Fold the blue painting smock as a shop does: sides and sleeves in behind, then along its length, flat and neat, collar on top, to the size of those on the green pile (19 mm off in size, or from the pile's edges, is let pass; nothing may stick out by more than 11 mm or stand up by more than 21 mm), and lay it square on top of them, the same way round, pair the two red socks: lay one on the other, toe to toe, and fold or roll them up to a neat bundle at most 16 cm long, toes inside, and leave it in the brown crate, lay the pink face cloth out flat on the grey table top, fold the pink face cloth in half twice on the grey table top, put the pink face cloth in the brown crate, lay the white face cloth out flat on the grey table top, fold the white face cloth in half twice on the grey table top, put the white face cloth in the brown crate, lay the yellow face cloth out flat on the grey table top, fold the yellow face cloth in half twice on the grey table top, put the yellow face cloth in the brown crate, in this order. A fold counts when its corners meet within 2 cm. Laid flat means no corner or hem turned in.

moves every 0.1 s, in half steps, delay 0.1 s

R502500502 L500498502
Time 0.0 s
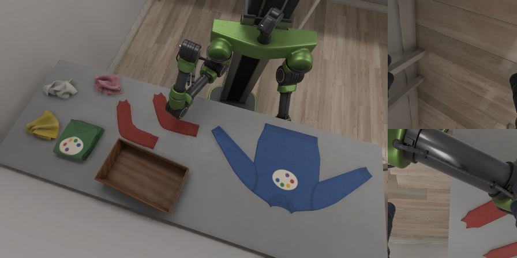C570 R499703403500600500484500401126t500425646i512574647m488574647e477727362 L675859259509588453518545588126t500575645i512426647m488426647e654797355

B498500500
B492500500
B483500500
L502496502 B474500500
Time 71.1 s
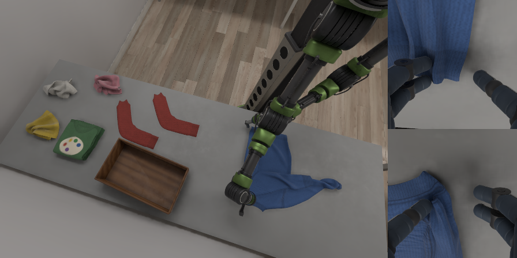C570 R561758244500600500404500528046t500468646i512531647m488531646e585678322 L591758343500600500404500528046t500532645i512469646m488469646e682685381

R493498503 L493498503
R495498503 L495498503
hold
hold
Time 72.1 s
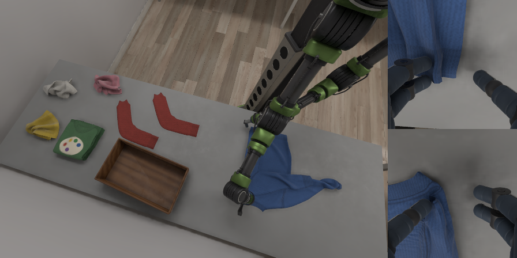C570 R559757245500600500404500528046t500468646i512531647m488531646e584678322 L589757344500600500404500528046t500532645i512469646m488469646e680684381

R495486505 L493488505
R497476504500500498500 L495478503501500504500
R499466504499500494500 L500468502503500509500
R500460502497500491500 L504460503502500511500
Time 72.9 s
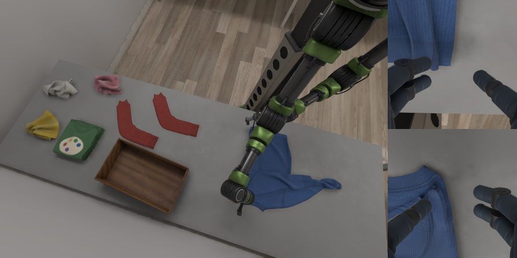C570 R559747245505600498404505528046t500468646i512531647m488531646e584679324 L589747343492600502404492528046t500532645i512469646m488469646e684686382

R549450496492500499500 L585442456498500524500
R549452496492500501500 L585442454498500524500
R547452496 L583442453496500524500
R547452496494500499500 L583442453496500522500
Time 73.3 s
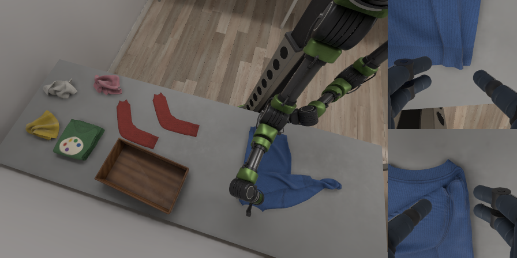C570 R567739244505600493404507528046t500468646i512531647m488531646e589682329 L603737335478597500406479528046t500532645i512469646m488469646e698691386

R547452496492500499500 L583444453496500522500
R547452496492500499500 L583444453498500522500
R549452496492500499500 L585444452496500522500
R549456496494500499500 L587454444493496515500
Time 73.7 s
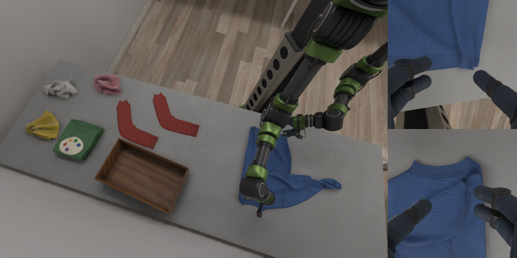C570 R576729242505599489404508527046t500468646i512531647m488531646e593685332 L619725326462593498411464529046t500532645i512469646m488469646e708692390

R549458496 L590466436491492505500
R547462496496500499500 L591472429490490498500
R547462496496500499500 L592476427490490496500
R549464496 L592476425488490498500
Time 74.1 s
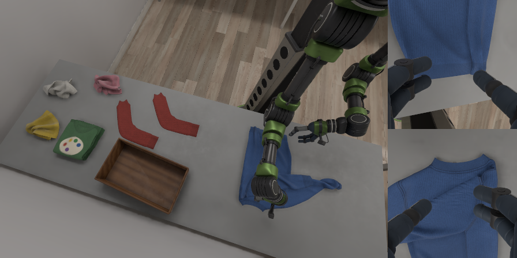C570 R584723241505599486404509527046t500468646i512531647m488531646e596686333 L633719315458591493412462527046t500532645i512469646m488469646e710693391

R549462496496500501500 L594476427488490498500
R549462496 L594474427489490496500
R549462496496500499500 L594474427489488496500
R549462496496500499500 L592476427489488496500
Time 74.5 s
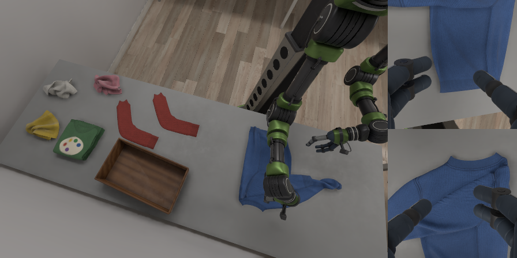C570 R593717240505599484404509527046t500468646i512531647m488531646e599686334 L650715301460590484410464524046t500532645i512469646m488469646e711692387

R549464496496500499500 L592476427490490496500
R549462498 L592476427490490496500
R549464498496500499500 L594474427488490498500
R549462498 L594476427488488498500
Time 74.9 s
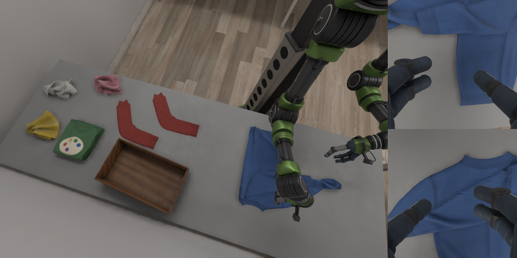C570 R602709239505598482404510527046t500468646i512531647m488531646e602686333 L669710286463589475408467520046t500532645i512469646m488469646e714691378

R545464498496500501500 L589476430489490496500
R533474498 L561482454492492497500
L530490479
hold
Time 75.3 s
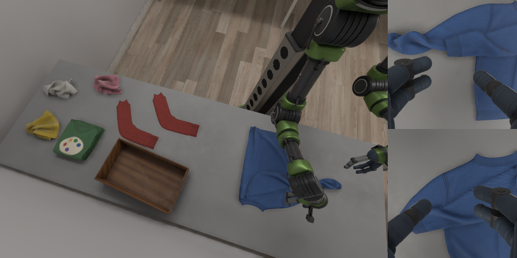C570 R609704238504598480404510527046t500468646i512531647m488531646e603686332 L682707275465588468406469517046t500532645i512469646m488469646e716689373

hold
hold
hold
R464494510494500497500 L481524503507490497500
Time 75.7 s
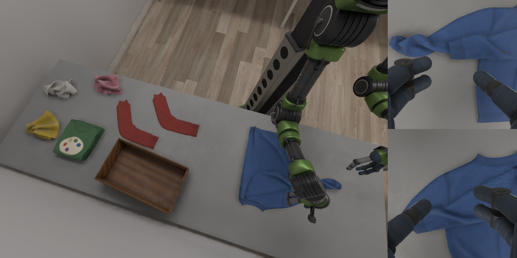C570 R610704238504598480404510527046t500468646i512531647m488531646e604686332 L683707274466588468406470516046t500532645i512469646m488469646e716689372

R424490519490500496500 L463550504515478494500
R396488527486500498500 L448566507522470492500
R390488528486500498500 L446568509522468492500
R390488526486500498500 L446570507522468492500
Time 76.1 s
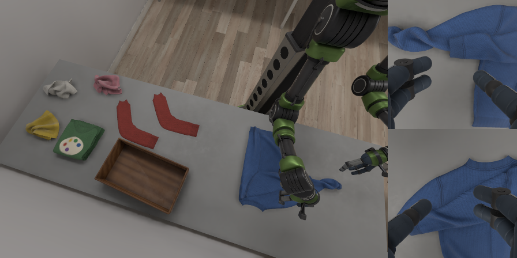C570 R599703240506597475404513526046t500468646i512531647m488531646e600687335 L678714274472592471404472504046t500532645i512469646m488469646e714689374

R390488524486500498500 L448570505522468492500
R392488524486500498500 L449570503522468492500
R392488524486500498500 L448568505520468491500
R392486526486502498500 L446570505520468491500
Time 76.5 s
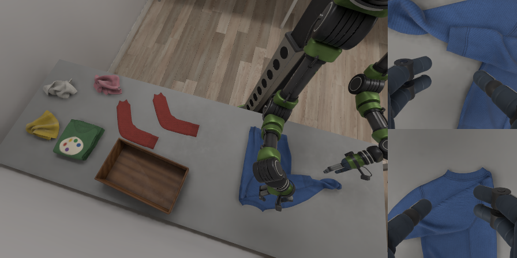C570 R579701244508594467405517525046t500468646i512531647m488531646e594687337 L668727275482596480404478481046t500532645i512469646m488469646e710689374

R394486526486502498500 L448568507520470491500
R406488526488500498500 L461558505515474493500
R423490525490500498500 L475548504511480494500
R433492523490500498500 L483542503509484493500
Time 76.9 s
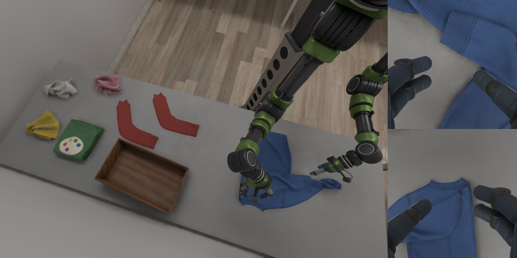C570 R560699248510590459405521524046t500468646i512531647m488531646e587686338 L659739276490599490409487461046t500532645i512469646m488469646e706688371

R437492524490500498500 L487540502507486493500
R435492523490500498500 L486540502507486493500
R433490523490500498500 L486542502507486493500
R435492523490500498500 L486542502507486493500
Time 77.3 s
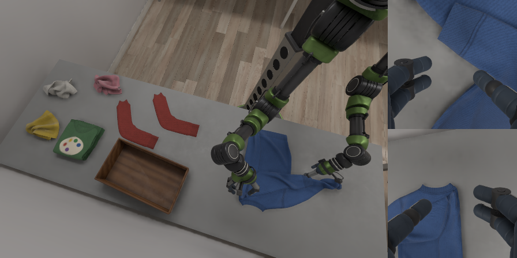C570 R548698251511588453406524522046t500468646i512531647m488531646e581684339 L656747276495600495413494452046t500532645i512469646m488469646e704687369

R439492522492500499500 L487538502505488493500
R458494517 L491526503505492495500
hold
R497496506 L500500502500498500500
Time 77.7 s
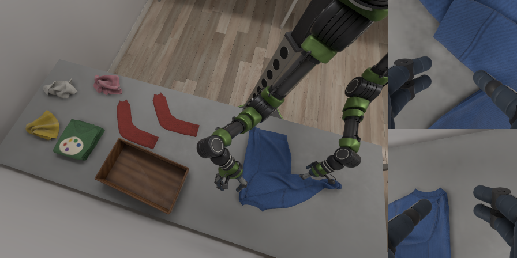C570 R536697255513585449406527521046t500468646i512531647m488531646e576682339 L654754276500600500416500445046t500532645i512469646m488469646e701685365

hold
hold
L502504502
L502510502
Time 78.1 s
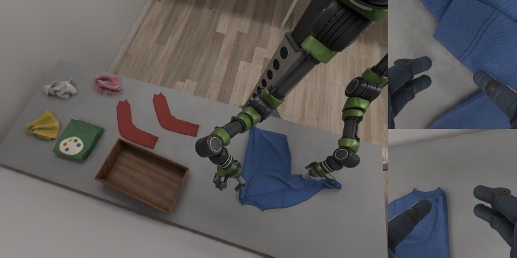C570 R536697255513585449406526521046t500468646i512531647m488531646e575682339 L654755276500600500417500444046t500532645i512469646m488469646e701685365

L502516502
R502498502498500500500 L502516502
L502516502
L502514502
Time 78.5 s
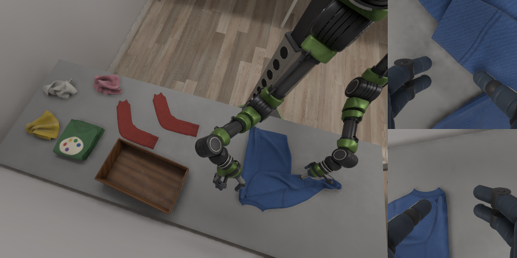C570 R536697255513585449406527521046t500468646i512531647m488531646e576682340 L654757276500600500417500445046t500532645i512469646m488469646e701685365

L502514502
L504514503
L505510509500498500500
L506502513500496500500
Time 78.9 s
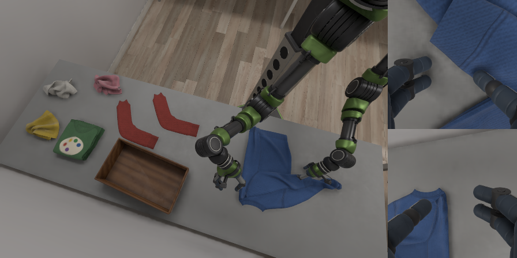C570 R536697255513585448406527521046t500468646i512531647m488531646e576682340 L654760276500600500417500445046t500532645i512469646m488469646e701685364

L508502522500494500500
L508502524
L508502524500494500500
L508502522
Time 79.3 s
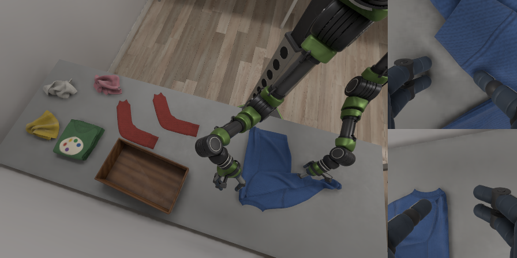C570 R536697255513585448406527521046t500468646i512531647m488531646e576682340 L655760279499600500418499442046t500533645i512469646m488469646e702686368

L508502522500494498500
L508502522500494498500
L508502524t500499501
L508502524502494500500
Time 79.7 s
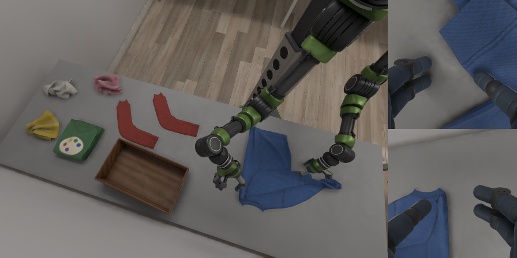C570 R536697255513585448406527521046t500468646i512531647m488531646e576682340 L656760282500600499420499439046t500533645i512469646m488469646e703688371

L506502525502494500500
L506502525502494500500
L506502525500494498500
L506504523500494498500t500498500
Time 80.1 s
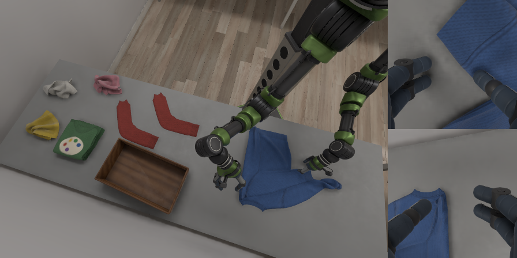C570 R536697255513585448406527521046t500468646i512531647m488531646e576682340 L657760285499600499423499437046t500533646i512469646m488469646e704689375

L506504523
L504504525502496498500
L505502527502496498500t500499499
L505502527502494498500
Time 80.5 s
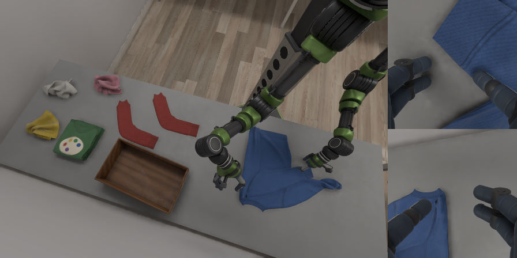C570 R536697255513585448406527521046t500468646i512531647m488531646e576682340 L657760289500600499425499434046t500532646i512469646m488469646e706691380

L503504529
L503502529500496500500
L503502529500496500500
L503502527
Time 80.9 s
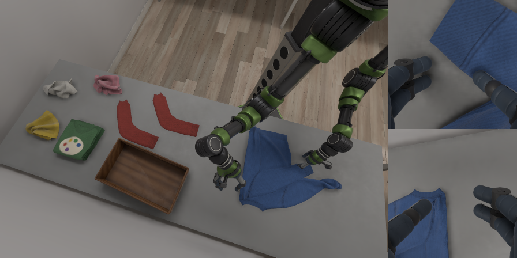C570 R536697255513585448406527521046t500468646i512531647m488531646e576682340 L658760293500600500426499432045t500532645i512469646m488469646e707691383

L503502519
hold
hold
hold
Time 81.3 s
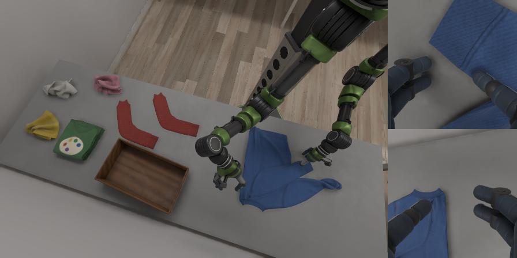C570 R536697255513585448406527521046t500468646i512531647m488531646e576682340 L658760296499600499427499431045t500532645i512469646m488469646e708692386

L503492505t500500501
L503482505500504498500
L504472503
L502468500500508500500
L508466491500516500500
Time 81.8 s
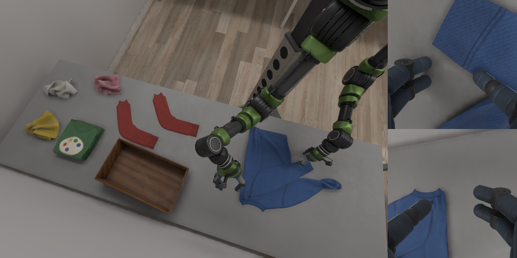C570 R536697255513585448406527521046t500468646i512531647m488531646e576682340 L658757296500600499426500433045t500532646i512469646m488469646e708692386

L516464480500526500500
L521462473500534500500
L523460472500536500500
L523460472500536500500
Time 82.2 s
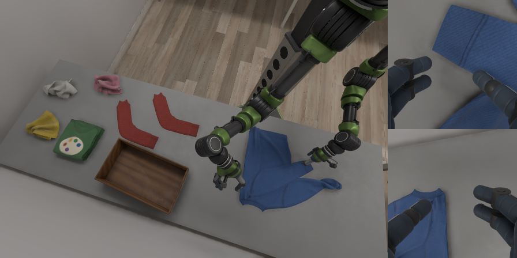C570 R536697255513585448406527521046t500468646i512531647m488531646e576682340 L660752293500600500418500443045t500532646i512469646m488469646e708691383

L521460473500536500500
L521460473500536500500
L521462475500534500500
L515472482502524500500
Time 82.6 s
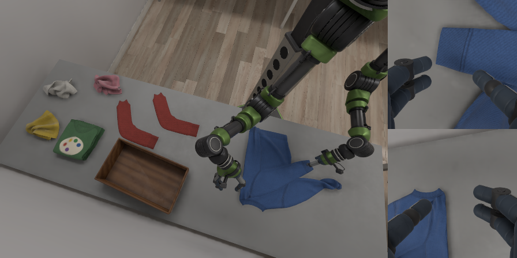C570 R536697255513585448406527521046t500468646i512531647m488531646e576682340 L664745288500600499407500463045t500532646i512469646m488469646e707690377

hold
hold
hold
L495518503t500495499i500504500m500504500
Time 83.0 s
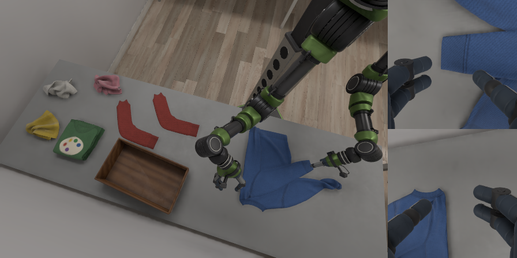C570 R536697255513585448406527521046t500468646i512531647m488531646e576682340 L666742286500600500404500473045t500532646i512469646m488469646e707689373

L491536503
L489550502i500504500m500505500
L487552502t500495499i500503500
L487552502t500500501i500501500
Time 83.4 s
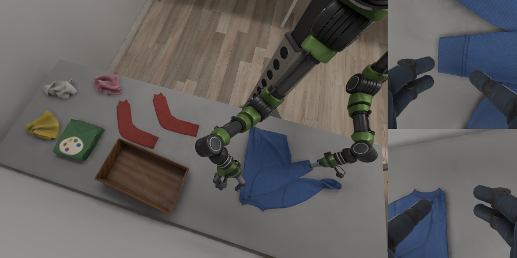C570 R536697255513585448406527521046t500468646i512531647m488531646e576682340 L664747286500600500404500473038t500527645i512473646m488473646e707689373

L489550502t500496500i500503500m500503500
L493538503t500502500i500500501m500500501
L497526504t500501500m500499500
L500518502i500499500m500499500
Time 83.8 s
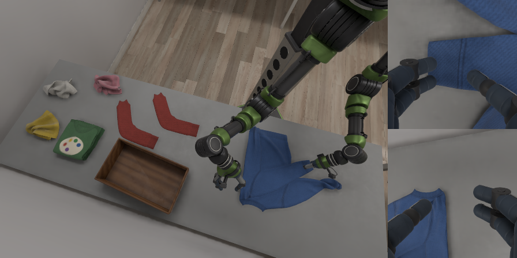C570 R536697255513585448406527521046t500468646i512531647m488531646e576682340 L662756286500600501404500473033t500525645i512475646m488475646e706688372

L502516502
L502516502
L502514502
L502510502
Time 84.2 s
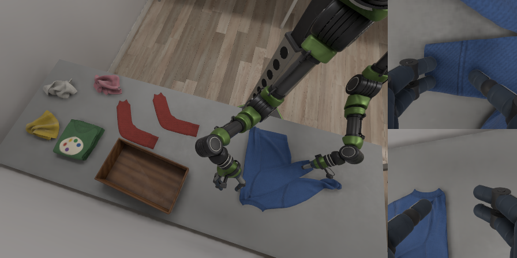C570 R536697255513585448406527521046t500468646i512531647m488531646e576682340 L662759286500600500404500473035t500527645i512474647m488474647e706688371

hold
hold
hold
Lt500496500i500503500m500503500
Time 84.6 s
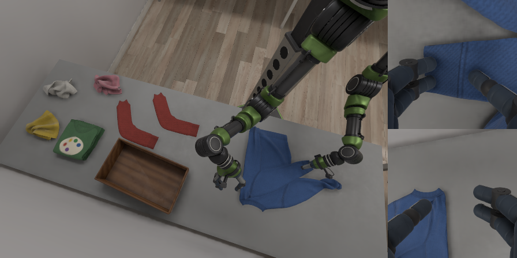C570 R536697255513585448406527521046t500468646i512531647m488531646e576682340 L662760285500600500404500473035t500527645i512474646m488474646e706688371

Lt500495500i500504500m500504500
hold
Lt500495500i500504500m500504500
Lt500495500i500504500m500504500
hold
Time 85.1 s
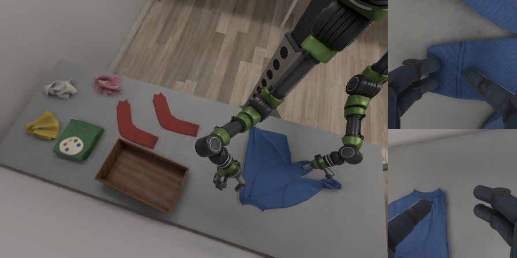C570 R536697255513585448406527521046t500468646i512531647m488531646e576682340 L662760285500600500404500473027t500522645i512478646m488478646e706688371

Lt500496501i500504501m500504501
Lt500496500
Lt500495500i500504500m500504500
Lt500494500i500505500m500505500
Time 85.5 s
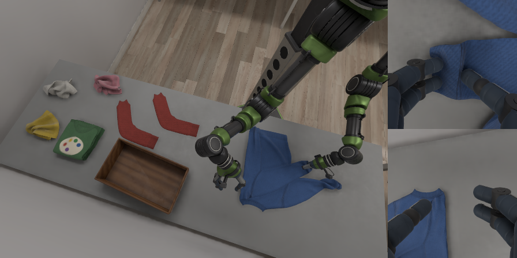C570 R536697255513585448406527521046t500468646i512531647m488531646e576682340 L662760285500600500404500473019t500518646i512482647m488482647e706688371

Lt500495500i500505500m500505500
Lt500495500
Lt500495500i500504500m500504500
Lt500495500i500504500m500504500
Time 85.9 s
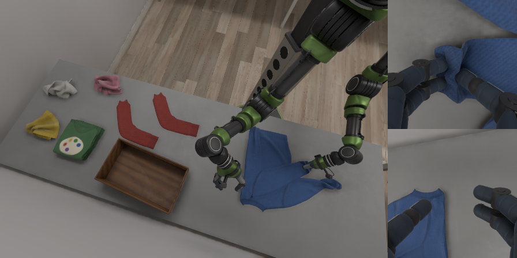C570 R536697255513585448406527521046t500468646i512531647m488531646e576682340 L662760285500600500404500473007t500512646i512487646m488487646e706688371

Lt500495500i500504500m500504500
Lt500495500i500505500m500505500
Lt500499500i500505500m500505500
Li500505500m500506500
Li500506500m500506500
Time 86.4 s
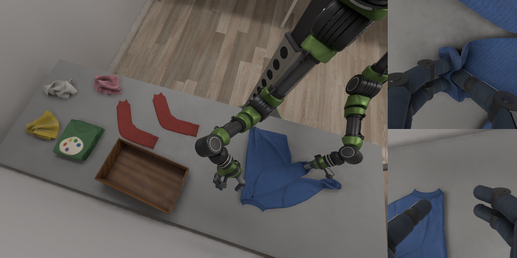C570 R536697255513585448406527521046t500468646i512531647m488531646e576682340 L662760285500600500404500473000t500509646i512492647m488492647e706688371

Li500506499m500506499
Li500506499m500507499
Lt500494498i500505498m500505498
Lt500484492i500512494m500512494
Lt500475486i500519490m500518490
Lt500473483i500521488m500520488
Lt500474484m500520489
hold
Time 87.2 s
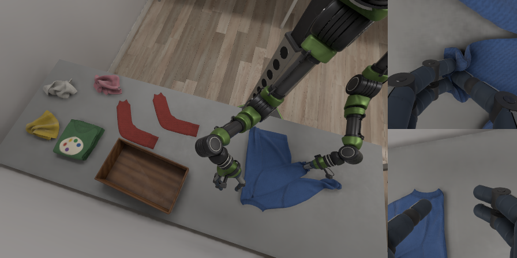C570 R536697255513585448406527521046t500468646i512531647m488531646e576682340 L662760285500600500404500473000t500508645i512496646m488496646e706688371

Li500520489
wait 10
R489504531502512502500 L497476504498504502500
R475510561505522505500 L495450505498508502500
R466514581505528507500 L491432505495510503500
R463512587505530507500 L493432507496510501500
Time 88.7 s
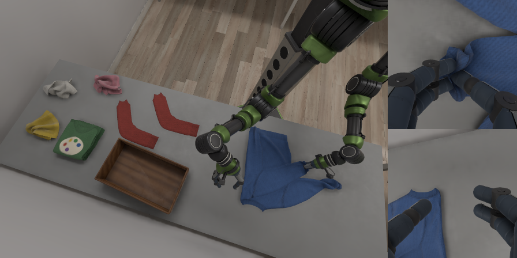C570 R533698261507586449407525529046t500468646i512531647m488531646e578685345 L661755285499600499403499476000t500507645i512496646m488496646e706689373

R463514587505530507500 L493436507496510501500
R463514585507530507500 L491438505498512502500
R463516585507530507500 L491440505497512504500
R461516585507530507500 L491440505497510504500
